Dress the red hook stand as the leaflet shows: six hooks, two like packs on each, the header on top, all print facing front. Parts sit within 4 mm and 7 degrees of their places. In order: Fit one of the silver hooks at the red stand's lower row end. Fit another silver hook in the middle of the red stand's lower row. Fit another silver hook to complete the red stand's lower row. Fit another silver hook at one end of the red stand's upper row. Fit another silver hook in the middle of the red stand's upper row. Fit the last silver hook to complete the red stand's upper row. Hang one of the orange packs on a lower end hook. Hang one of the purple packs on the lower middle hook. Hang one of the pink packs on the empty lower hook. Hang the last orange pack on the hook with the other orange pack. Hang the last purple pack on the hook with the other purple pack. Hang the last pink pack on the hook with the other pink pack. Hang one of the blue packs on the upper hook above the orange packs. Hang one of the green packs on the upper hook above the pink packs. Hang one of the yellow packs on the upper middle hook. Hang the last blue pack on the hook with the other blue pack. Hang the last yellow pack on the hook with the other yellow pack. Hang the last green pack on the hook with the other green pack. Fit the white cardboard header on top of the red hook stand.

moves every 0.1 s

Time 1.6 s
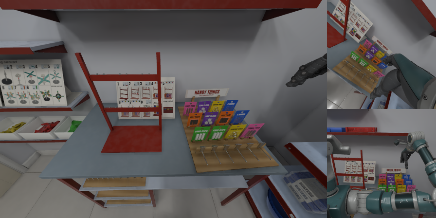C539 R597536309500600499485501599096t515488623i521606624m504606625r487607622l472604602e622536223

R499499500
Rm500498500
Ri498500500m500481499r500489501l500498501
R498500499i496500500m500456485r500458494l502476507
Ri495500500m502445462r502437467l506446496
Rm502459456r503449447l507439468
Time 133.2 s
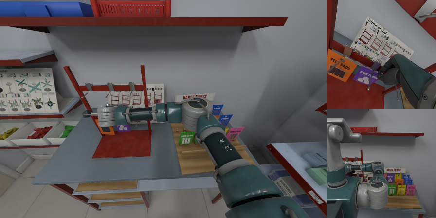C539 R445611364493596526504474596000t515541625i516554626m507545564r490542558l478542552e532564322

R502500498498499499500
R501499499
hold
hold
hold
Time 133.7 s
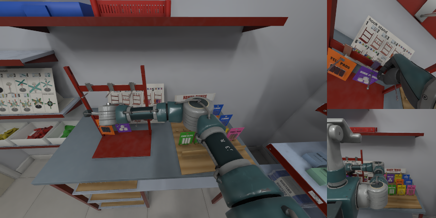C539 R446611364493597525503476597000t515541625i516554626m507545564r490542558l478542552e533564322

Rt501504499i501496499
R500498498t501500500i500499500
Rt500499500i500501500
R500497499t500498500i500501500
R499496499t500498500i500502500
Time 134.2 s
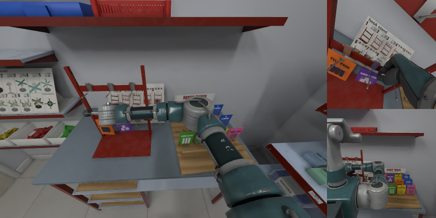C539 R446610364493597525503476597000t515538625i517553626m507545564r490542558l478542552e533563322

R499493499t500498500i499508501
R499490498t500498499i498511501
R500487497i498511500
R500489491i499504499m500499504r500500502l500500502
R502491482i500498498m500499506l501498505
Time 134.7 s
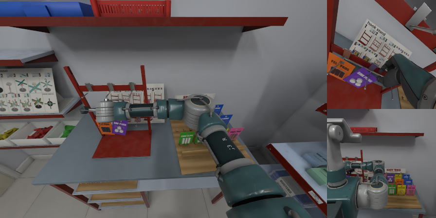C539 R446605362493597525503476597001t515536624i515560626m507544566r490542559l478542553e533561322

R513493473t500501500m500500505r500499506
R526493470i500498500m500501504l500500503e526494503
R542495479i500499500m500500502r500499505l500500502e540494502
R552497491499500499500m499500502r500500502e550497500
R557500502499499498500m499500502r500500502l501499502e556500496
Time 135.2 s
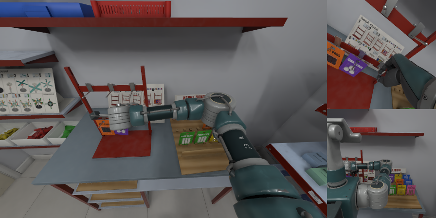C539 R465603353493597525503476597000t515537624i516558626m506544572r490541565l479540558e549560323

R557501508499499498500l500499501e557500492
R554501514m500500502e555500489
R552502518499499498500e551500486
R549503524e546501484
R546503530500499498500e542500482
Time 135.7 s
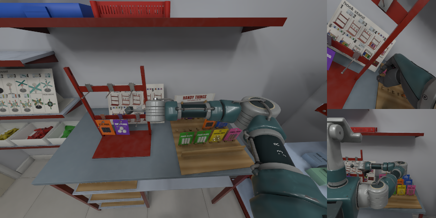C539 R492604363496597523501477597000t515537624i516558626m506544574r490541566l478539559e576560316

R544503534500499498500e534501484
R542503536500499498500e529501485
R541503538e523502487
R540504539500499499500e519501489
R539504539500499499500e514501491
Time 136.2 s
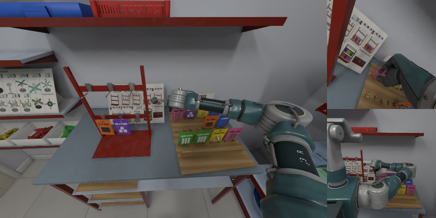C539 R514606383498597522498478597000t515537624i516558626m506544574r490541566l478539559e590560309

R537504540e509501495
R536506541501500499500
R535508541501500499500
R532513537
R526518532
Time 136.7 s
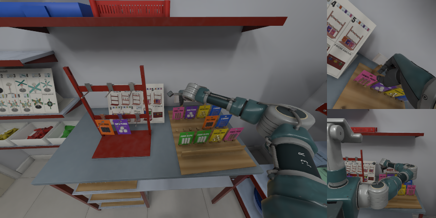C539 R533611404499597522497478597000t515537624i516558626m506544574r490541566l478539559e591561307

R515520519
R505518506
R499510499
hold
hold
hold
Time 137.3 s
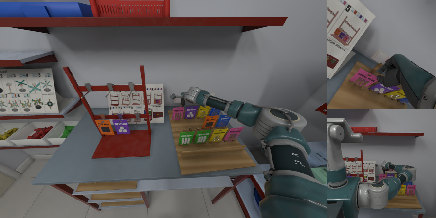C539 R536617408499597523497477597000t515537624i516558626m506544574r490541566l478539559e590565308

hold
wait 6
R500504499499500500500t500498500i500501500
R501510499
R501513499e498502501
R500513498
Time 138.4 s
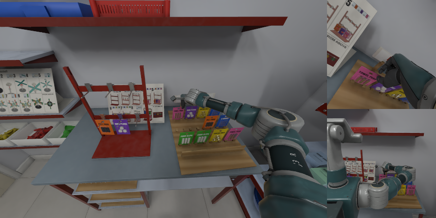C539 R536622408499598522497478598001t514535624i516558626m506544574r490541566l478539559e590566308

R499507499m500499500
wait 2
R499499498
Rt500503500i500497500
Rt501505500i501495500
Rt501505500i501494500
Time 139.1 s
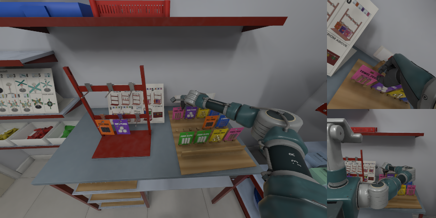C539 R536623408499598522497478598000t515537625i516556626m506543574r490541566l478539559e589566308

Rt500505500i500495500
Rt500501499i500497499
R499495499t500505498i501494497m500500499r500500499l501500499
R499490499t501508497i501494497m500500497r500500497l501500497
R499484499t501512497
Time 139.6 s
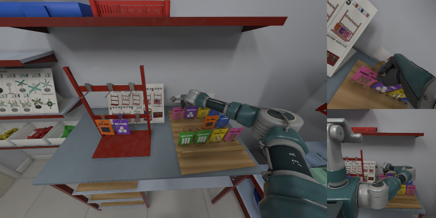C539 R536621408499598522498478598000t515537625i517550625m506543573r490541565l479539558e590565308

R499482498i501495498m500500497r500500497
R499482498m500500497r500500497l500500498
R499485498m500500497l500500498
R499491499m500500497r499500497l500501498
hold
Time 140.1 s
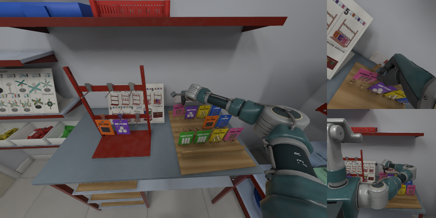C539 R536614408499598522497478598000t514538625i517550625m506543568r490540560l479539555e590563308

Rm500500497r500501498l500501498
hold
R499499497
R496499490t502512497m500501499r500501499l500501499
R491498481
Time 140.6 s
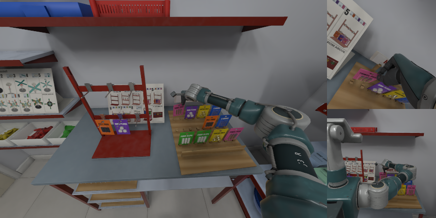C539 R536614407499598522498478598000t514538625i517550625m506544565r490541558l478541553e591563307

R484498467
R478497456499500500500e511499492
R473497450499501500500e508498494
R469497450498502501500e503496498
R465498453498503501500
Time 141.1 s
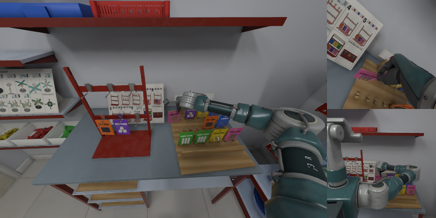C539 R524613386498598521499479598000t514538625i517550625m506544564r490542558l478541552e595562304

R462497455497503501500
R459497457497503501500
R458498458496504501500
R457498458496504501500e471498518
R457497459497504501500
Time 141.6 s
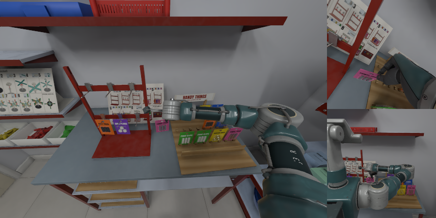C539 R504611363497599517506484598000t514538625i517550625m506544564r490542558l478541552e586562311

R456496461497504501500
R455497462497503501500
R453497465498502501500e453499517
R452497471498502500500
R456497486
